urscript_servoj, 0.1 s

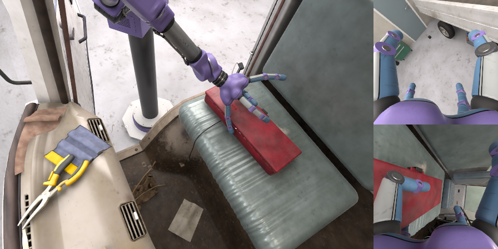R joints -30 146 117 6 -38 -146, 726 -392 130, 91 -3 -41, 21 -82 53, 109, tips 0 -31 163, 140 0 161, 0 97 179, -142 1 159. L joints 52 95 103 -147 114 -87, 472 684 491, 73 42 -54, 58 -80 15, 195, tips 0 110 179, 110 0 179, 0 -110 179, -110 0 179. Camera 580 -964 817, -11 49 -86, 93 35 8
servoj([-0.5239, 2.5509, 2.0351, 0.1123, -0.6616, -2.5508]) # right
rq_move(113) # right
set_thumb([0.000, -0.031, 0.163]) # right
set_index([0.140, 0.000, 0.161]) # right
set_middle([0.000, 0.097, 0.179]) # right
set_ring([-0.142, 0.001, 0.159]) # right
servoj([0.9125, 1.6653, 1.7952, -2.5617, 1.9937, -1.5246]) # left
rq_move(0) # left
set_thumb([0.000, 0.110, 0.179]) # left
set_index([0.110, 0.000, 0.179]) # left
set_middle([0.000, -0.110, 0.179]) # left
set_ring([-0.110, 0.000, 0.179]) # left

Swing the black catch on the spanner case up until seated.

servoj([-0.5332, 2.5492, 2.0222, -0.0159, -0.6513, -2.4283]) # right
set_index([0.140, 0.000, 0.160]) # right
set_ring([-0.137, -0.002, 0.162]) # right
servoj([0.9176, 1.6596, 1.7958, -2.5711, 2.0022, -1.5309]) # left
